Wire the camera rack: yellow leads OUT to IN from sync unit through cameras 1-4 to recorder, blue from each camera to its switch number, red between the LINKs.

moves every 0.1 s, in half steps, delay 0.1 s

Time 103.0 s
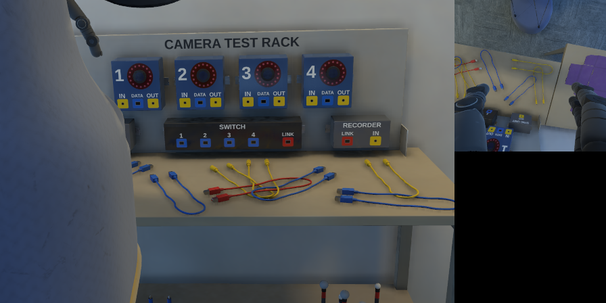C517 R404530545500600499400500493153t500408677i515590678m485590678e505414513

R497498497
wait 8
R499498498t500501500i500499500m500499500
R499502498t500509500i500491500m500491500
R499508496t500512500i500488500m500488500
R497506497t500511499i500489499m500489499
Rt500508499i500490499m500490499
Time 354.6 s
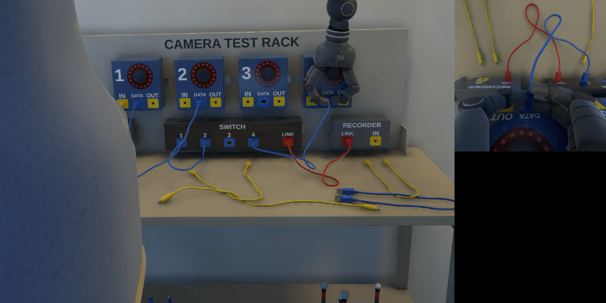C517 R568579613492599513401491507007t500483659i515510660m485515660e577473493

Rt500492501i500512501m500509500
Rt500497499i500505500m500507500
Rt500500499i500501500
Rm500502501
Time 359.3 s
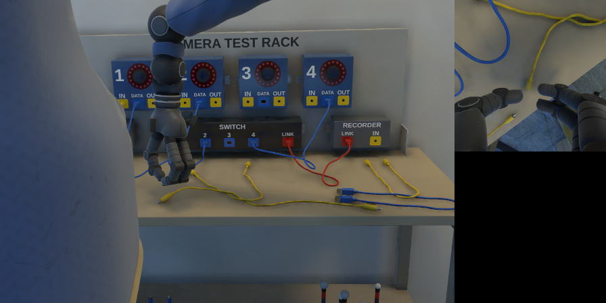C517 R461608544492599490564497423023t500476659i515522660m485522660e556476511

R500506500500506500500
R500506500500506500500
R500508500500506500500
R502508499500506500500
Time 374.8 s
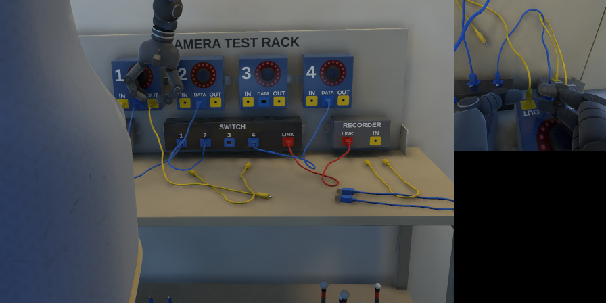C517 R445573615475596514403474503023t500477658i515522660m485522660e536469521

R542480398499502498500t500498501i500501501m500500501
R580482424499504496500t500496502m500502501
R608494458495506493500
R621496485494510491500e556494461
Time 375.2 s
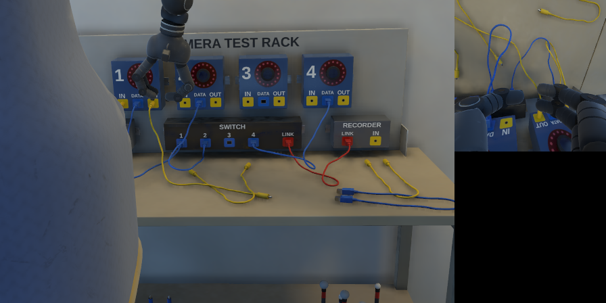C517 R457569596477596515403476505022t500477658i515521660m485521660e553465511

R623498497496512491500e548494464
R626496498498512490500e547492462
R626498498498512488500e544494464
R624502499498512488500e534500472
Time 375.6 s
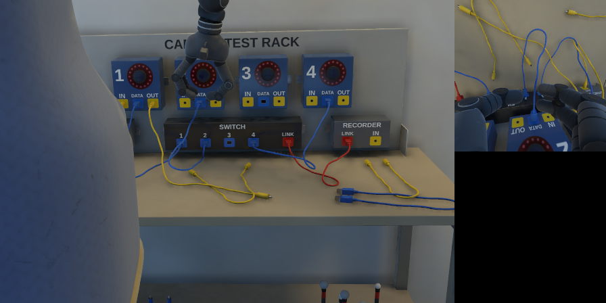C517 R484570596484598515402482513023t500476658i515522660m485522660e566463502

R613526503497512486500e523514482
R600554508497512488500e512524493
R565588513498512488500e489536515
R533608519497512488500e473552530
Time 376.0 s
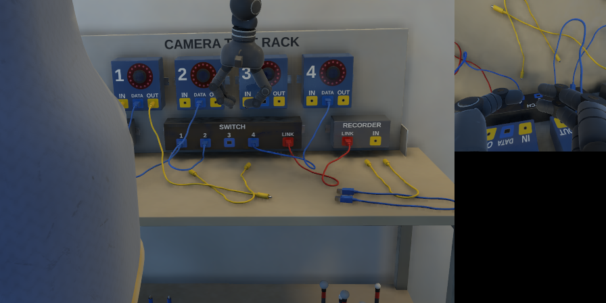C517 R508578597493599514403490522023t500476658i515522660m485522660e572465497

R507616519498508490500e461558539
R499610515500506494500e464556533
R496584512500504496500
R498556507
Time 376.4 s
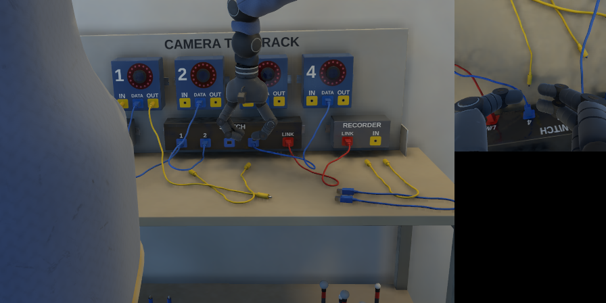C517 R511602601500599511404496528023t500476658i515522660m485522660e566475503

R495524504
hold
hold
hold
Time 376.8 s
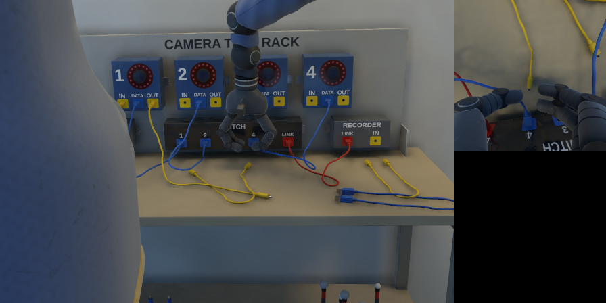C517 R511608602500599512404497528023t500476658i515522660m485522660e563479505

hold
hold
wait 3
R499498496
R498502494
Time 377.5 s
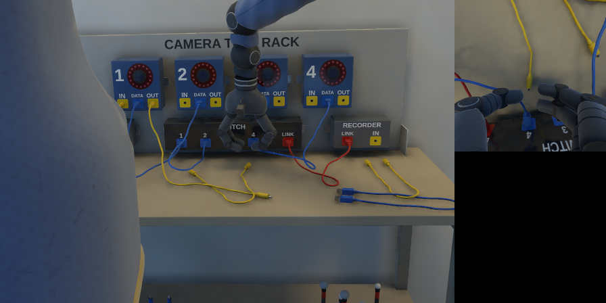C517 R511608602500599512404497528023t500476658i515522660m485522660e563479505

R498506494
R498508494
R496508495
R496506495502502499500
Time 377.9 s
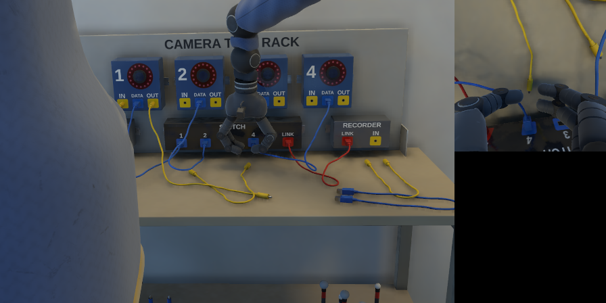C517 R511610601500599512404497528023t500476658i515522660m485522660e563480505

R496506495
R498506494
R497508493
R497508493
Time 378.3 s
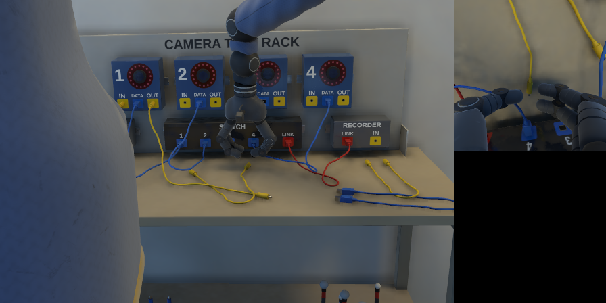C517 R510612601501599513404497529023t500476658i515522660m485522660e563482505

R498508494
R496506495
R495508493
R497508493
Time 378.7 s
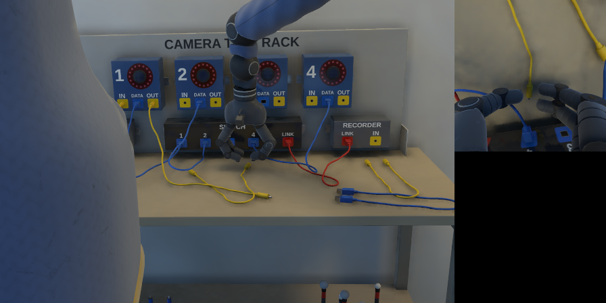C517 R510614600501599513404497529023t500476658i515522660m485522660e564483505

R498508494
R498506494500502500500
R496506495
R497506497
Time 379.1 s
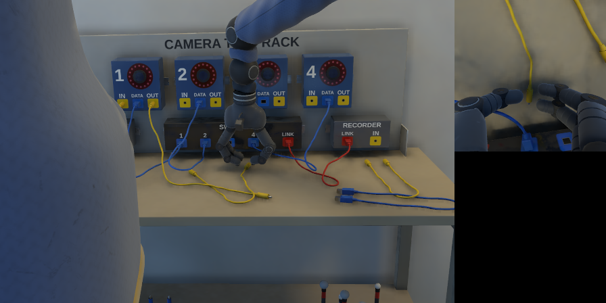C517 R510617599501599512405497530023t500476658i515522660m485522660e564484505

R497506499
R499506498
R499506498
R499506498
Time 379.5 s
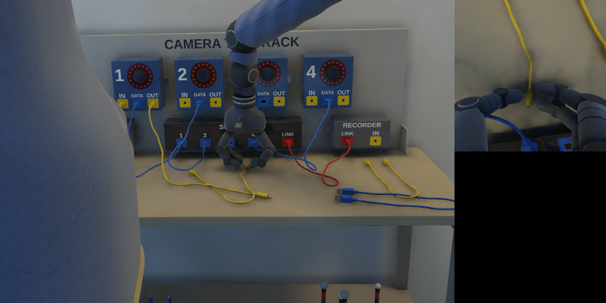C517 R510619599501599512405497530023t500476658i515522660m485522660e563486505

R497506499
R499506498
R499506496
R499506496
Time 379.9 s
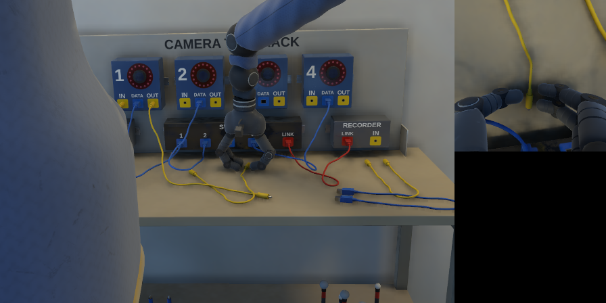C517 R510621599501599512405497530023t500476658i515522660m485522660e563487506

R499496498
hold
Ri500501501
R499496496
